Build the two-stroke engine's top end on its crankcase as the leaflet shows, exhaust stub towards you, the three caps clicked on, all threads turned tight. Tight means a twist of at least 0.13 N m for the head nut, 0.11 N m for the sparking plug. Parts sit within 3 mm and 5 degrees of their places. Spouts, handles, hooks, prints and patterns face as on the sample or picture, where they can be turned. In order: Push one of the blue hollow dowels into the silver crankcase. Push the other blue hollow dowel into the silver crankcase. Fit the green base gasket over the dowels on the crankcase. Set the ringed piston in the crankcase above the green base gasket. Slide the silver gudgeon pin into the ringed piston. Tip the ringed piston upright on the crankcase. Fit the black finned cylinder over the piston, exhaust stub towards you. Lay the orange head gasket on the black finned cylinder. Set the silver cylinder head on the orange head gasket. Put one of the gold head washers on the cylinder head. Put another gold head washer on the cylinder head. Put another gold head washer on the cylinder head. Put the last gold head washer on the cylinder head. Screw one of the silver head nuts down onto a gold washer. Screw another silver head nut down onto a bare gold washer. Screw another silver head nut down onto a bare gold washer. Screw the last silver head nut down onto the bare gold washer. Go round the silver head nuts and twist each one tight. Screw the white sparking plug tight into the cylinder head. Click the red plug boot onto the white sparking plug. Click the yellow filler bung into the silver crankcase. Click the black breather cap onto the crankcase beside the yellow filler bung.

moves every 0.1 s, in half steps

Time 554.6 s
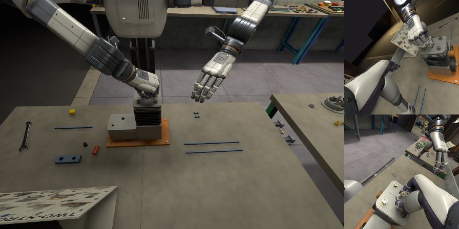C546 R482597368495597524598500522007t515530624i515560626m506544575r490540566l478539559e397523389 L534588364489598487564517575096t515519619i521388621m504388622r488387618l472389598e597533457

Rt502516495i503484494m500500497r500501498l501500499
Rt503527490i505474488r500500497l501500497
Rt503530488i506471486m500500497
Rt503530487i506470485m500500497r500500497l501500498
Rm500500497r500500497l501501498
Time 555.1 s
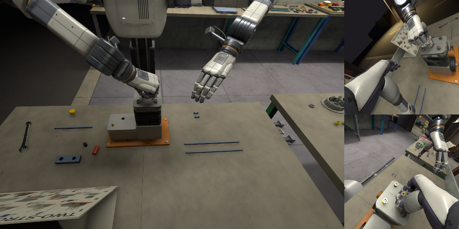C546 R482598368495597524598500522005t515532624i516559625m506544570r490540562l479540556e398523389 L534588364489598487564517575096t515519619i521388621m504388622r488387618l472389598e597533457

Rm500500497l500500498
Rm500500497r500500497l500500498
R500502500500510500500
R498502500500524500500t503529488m500500497r500501497l500501498
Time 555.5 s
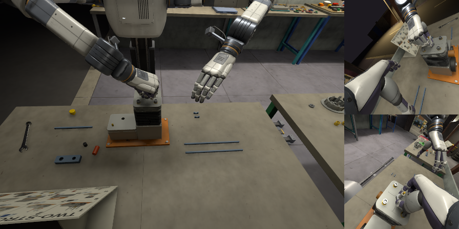C546 R482598368496597524599500517005t515532624i516559625m506544567r490540559l479540554e397523389 L534588364489598487564517575096t515519619i521388621m504388622r488387618l472389598e597533457

R498502500500536500500e480468509
R498502500500540500500m500500497l500501498
R498502498500540500500t506529488m500500497r500501499
R498502498500540500500
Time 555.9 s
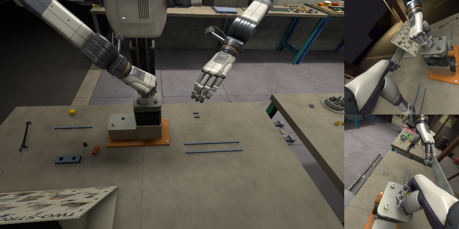C546 R482597369502597524599500490005t511532623i516559625m506544563r490541557l478541551e393516391 L534588364489598487564517575096t515519619i521388621m504388622r488387618l472389598e597533457

R498502498500542500500t508526490i505473488m500501499r500501499l500501499
R498502498500542500500t509529488i506470485r500501499
R498502498500540500500t510529488r500501499
R498502498500540500500t511529488r500502499
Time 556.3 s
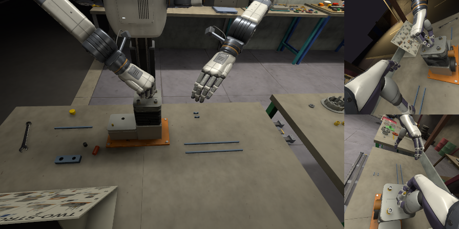C546 R482597369509597523592500461005t509533623i516559625m506545563r490542556l478542551e393507394 L534588364489598487564517575096t515519619i521388621m504388622r488387618l472389598e597533457

R498502498500540500500t512529488
R498502498500540500500
R496502497500540500500
R497502495500538500500t515529488i505471486
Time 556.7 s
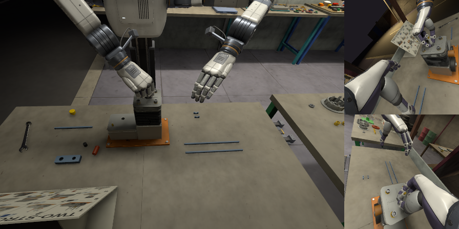C546 R482597369515597520578500437004t508533623i517559625m506545563r490543555l478542551e401496399 L534588364489598487564517575096t515519619i521388621m504388622r488387618l472389598e597533457

R499500496500526498500
R499500494
Rt517529488
R499500494500502500500
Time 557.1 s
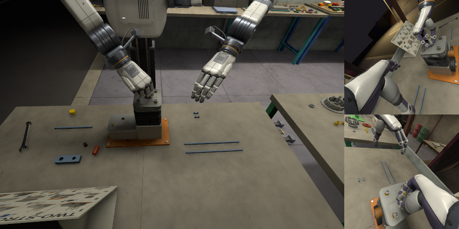C546 R482597369517597519573500432004t508533623i517559625m506545563r490543555l478542551e405492401 L534588364489598487564517575096t515519619i521388621m504388622r488387618l472389598e597533457

hold
Rt518530487
R499500496
Rt510516495i501485494
Rt499500500i500499500
Rt500498500i500502500
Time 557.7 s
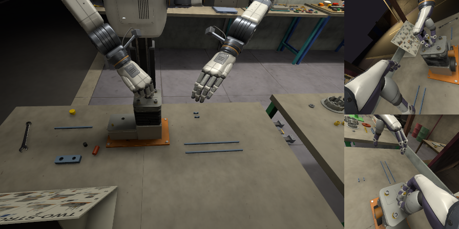C546 R482597368517597519573500431006t507531623i517560626m506545563r490543555l478542551e405492401 L534588364489598487564518575096t515519619i521388621m504388622r488387618l472389598e597533457

Rt501496500i500504500
Rt503491500i499509499m500500502r500499502l500499501
Rt505491501i498510499m500498507r500496504l501497503
Rt507492501i499506500m500498507r500499505l501498506
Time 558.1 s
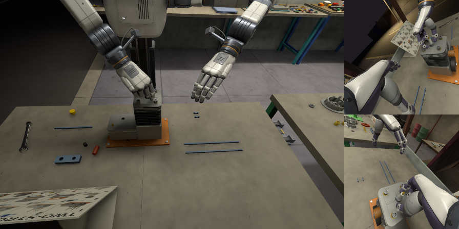C546 R482597368517597519572500431019t511523624i516570625m506544568r490541558l478540553e405492401 L534588364489598487564517575096t515519619i521388621m504388622r488387618l472389598e597533457

Rt507495501m500499507r500499503l501499503
Rt504500500i500499500m500500505r500501504l500500502
Rt500503500m500500502r500500504l500500502
Rm500500502
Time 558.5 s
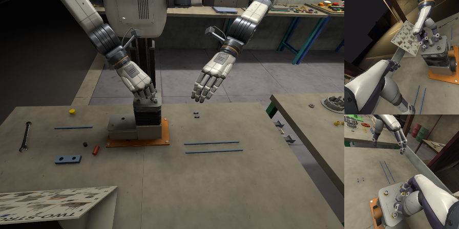C546 R482597368517597519572500431020t516521624i516570625m506543573r490541563l478540556e405492401 L534588364489598487564517575096t515519619i521388621m504388622r488387618l472389598e597533457

Rl500500502
Rr500499502l500500502
R500490498500494500500i499500500
R497474495500480500500l501500501
R493460493500470500500
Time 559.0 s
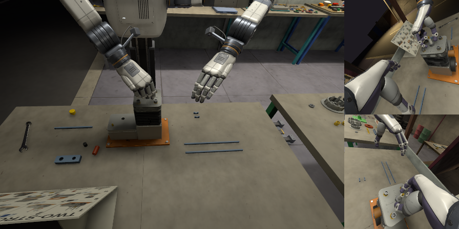C546 R482595368516597520577500436019t515523624i515570625m506543574r490540566l478539559e402493401 L534588364489598487564517575096t515519619i521388621m504388622r488387618l472389598e597533457

R490452490500466500500
R482454488496466501500
R472464487487470504500
R460476484479476506500
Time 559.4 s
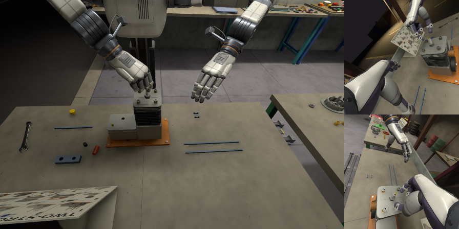C546 R478586365510598518590499456019t515523624i515570625m506543574r490540566l479540559e391495400 L534588364489598487564517575096t515519619i521388621m504388622r488387618l472389598e597533457

R452486485472480507500
R446492486468484508500e467480522
R446494486468486510500e471478523
R444498484468486510500e473478524
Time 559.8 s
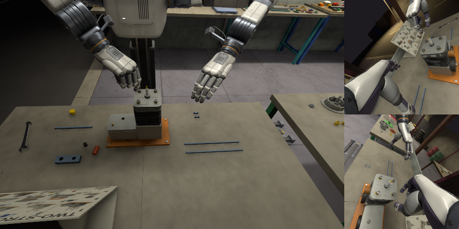C546 R467584361503600497595496468019t515523624i515570625m506543574r490540566l479540559e384491404 L534588364489598487564517575096t515519619i521388621m504388622r488387618l472389598e597533457

R442502481468486508500
R441510479468486508500
R441518477470488509500e465504512
R441524477474488507500e453522503
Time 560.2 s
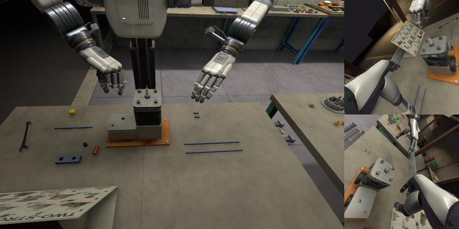C546 R456585357499597477597496478019t515523624i515570625m506543574r490540566l479540559e378489408 L534588364489598487564517575096t515519619i521388621m504388622r488387618l472389598e597533457

R438532474477488506500e441538499
R434538470476490508500e439548499
R431544467474490507500e431562501
R423548463470486509500e411586508
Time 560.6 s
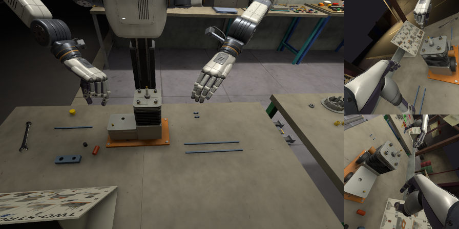C546 R440593349496590457599498487019t515523624i515570625m506543574r490540566l479540559e364500408 L534588364489598487564517575096t515519619i521388621m504388622r488387618l472389598e597533457

R433540467474488507500e419584511
R459522480
R489504494496498501500
hold
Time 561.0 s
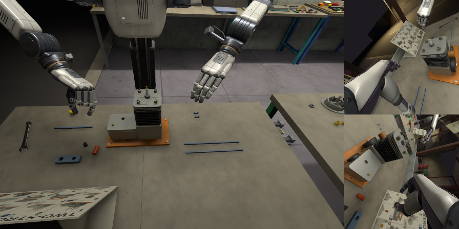C546 R431598344496585447600499492019t515523624i515570625m506543574r490540566l479540559e354510410 L533588364489598487564517575096t515519619i521388621m504388622r488387618l472389598e597533457

hold
hold
R508494499497494485500e487514506
R520484502491488472500e491504504
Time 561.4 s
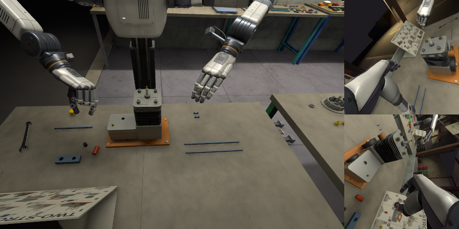C546 R432598345497585447600499493019t515523624i515570625m506543574r490540566l479540559e353511410 L534588364489598487564517575096t515519619i521388621m504388622r488387618l472389598e597533457

R524480502490486466500e499492504
R524476504490484466500e500496502
R523478506490482466500
R519476506490484466500e483526503
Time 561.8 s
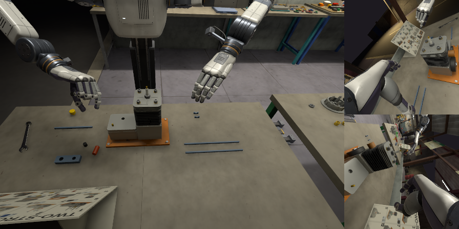C546 R439592345527577442596472507019t515523624i515570625m506543574r490540566l479540559e352512411 L534588364489598487564517575096t515519619i521388621m504388622r488387618l472389598e597533457

R515476505490484466500e481532503
R513476505490486466500
R509480498488500475500
R501484486484514485500e460566519
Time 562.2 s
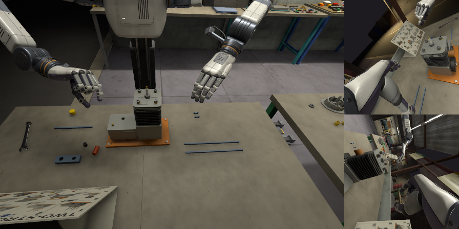C546 R442587346547565440587453517019t515523624i515570625m506543574r490540566l479540559e348519412 L534588364489598487564517575096t515519619i521388621m504388622r488387618l472389598e597533457

R494490479485524493500e457576525
R486496477488528500500e463572526
R485498481489526504500e479552516
R488500486491524506500e493518507
